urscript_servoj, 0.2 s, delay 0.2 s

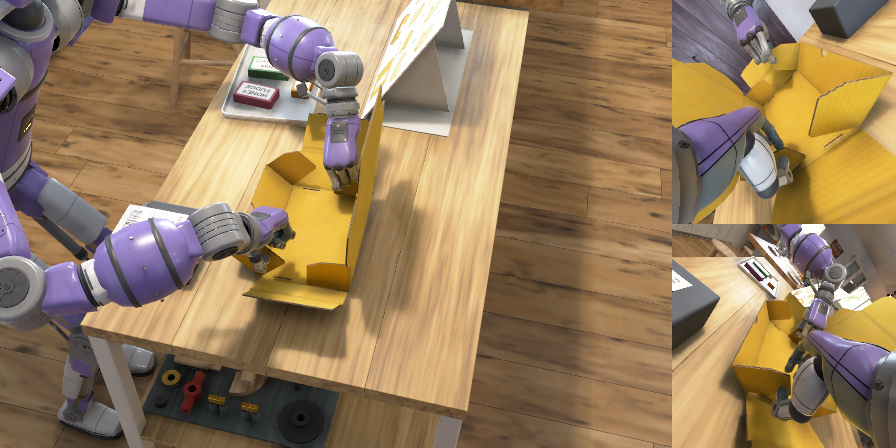R joints 83 47 -53 95 93 -61 -53, 551 -126 66, 21 11 -97, 13 98 14, 13, tips 17 27 107, 18 67 108, 6 43 74, -10 40 66. L joints 94 33 -62 72 89 -63 -62, 624 104 35, 23 2 -97, -9 100 0, 0, tips 17 -37 106, 20 -50 107, 7 -46 60, -10 -43 56. Torso joints 370. Base. Camera 863 -976 1088, -16 67 -72, 97 24 1
servoj([1.4540, 0.8242, -0.9178, 1.6563, 1.6180, -1.0613, -0.9186]) # right
rq_move(220) # right
set_thumb([0.017, 0.027, 0.107]) # right
set_index([0.018, 0.067, 0.108]) # right
set_middle([0.006, 0.043, 0.074]) # right
set_ring([-0.010, 0.040, 0.066]) # right
servoj([1.6378, 0.5681, -1.0844, 1.2515, 1.5529, -1.1019, -1.0790]) # left
rq_move(255) # left
set_thumb([0.017, -0.037, 0.106]) # left
set_index([0.020, -0.050, 0.107]) # left
set_middle([0.007, -0.046, 0.060]) # left
set_ring([-0.010, -0.043, 0.056]) # left
set_torso([0.370])
set_base([0.000, 0.000, 0.0000])

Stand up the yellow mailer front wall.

servoj([1.4535, 0.8216, -0.9192, 1.6525, 1.6159, -1.0606, -0.9195]) # right
rq_move(239) # right
set_thumb([0.017, 0.032, 0.107]) # right
set_index([0.018, 0.062, 0.108]) # right
set_middle([0.006, 0.043, 0.075]) # right
set_ring([-0.010, 0.040, 0.067]) # right
servoj([1.6303, 0.5524, -1.0849, 1.2094, 1.5664, -1.1064, -1.1051]) # left
set_thumb([0.020, -0.056, 0.094]) # left
set_index([0.023, -0.034, 0.093]) # left
set_middle([0.007, -0.045, 0.062]) # left
set_base([0.000, 0.000, 0.0001])
